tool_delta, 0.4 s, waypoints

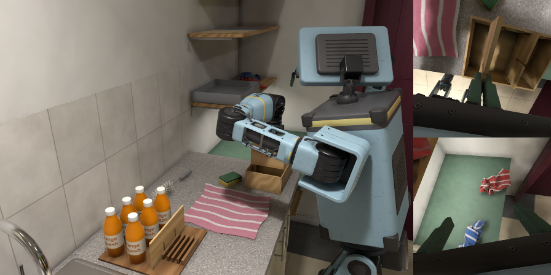R 514 374 1746, 1 79 61, 100 0 -2, 110. L 271 562 1296, 1 100 -1, 45 1 89, 5. Base. Camera 1659, -1 36 93, 100 2 0

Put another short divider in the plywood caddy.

R501500500500499499500 L502526506500500498495 B500500500
